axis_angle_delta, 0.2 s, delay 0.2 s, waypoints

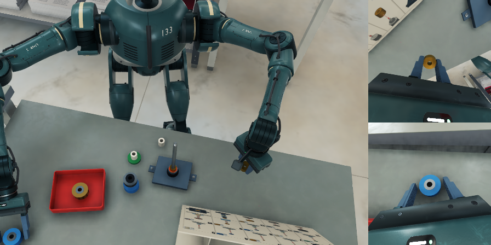R 688 -431 18, 76 5 -64, 8 -100 0, 67. L 562 273 115, -1 0 -100, -89 -45 1, 29. Base. Camera 964 -27 1037, -53 12 -84, 11 99 7

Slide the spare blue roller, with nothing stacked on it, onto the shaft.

right position: 0.0 0.0 0.1; rotation: 0.30 -0.93 0.19 0.8; gripper: 4.1
left position: 0.0 0.0 0.0; gripper: 2.0
base: 0.0 0.0 0.0
